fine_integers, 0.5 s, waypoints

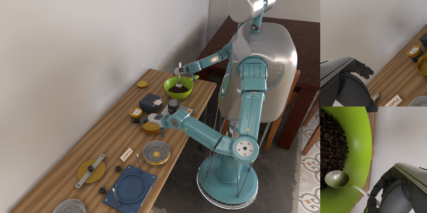R 443 -373 120, 15 -72 -68, 98 19 2, 0, tips 18 36 106, 19 53 108, 7 45 65. L 452 329 248, 28 -10 -95, -90 32 -30, 96, tips 15 12 123, 21 -106 124, 4 -106 125. Base. Camera 189 1081 1076, 21 -73 -65, -97 -23 -6
44308,-37347,11969,15456,18522,-6611,0,1773,3606,10588,1896,5277,10789,675,4466,6491,45238,32869,24786,-16960,24072,-3667,9600,1517,1196,12311,2120,-10565,12424,410,-10619,12530,0,0,0

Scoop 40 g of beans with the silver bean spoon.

43721,-32388,9190,16267,19384,-5585,0,1790,3862,10494,1967,5073,10620,673,4474,6491,45244,32864,24783,-16957,24072,-3673,9600,1517,1195,12311,2120,-10564,12425,410,-10617,12530,-4,18,0
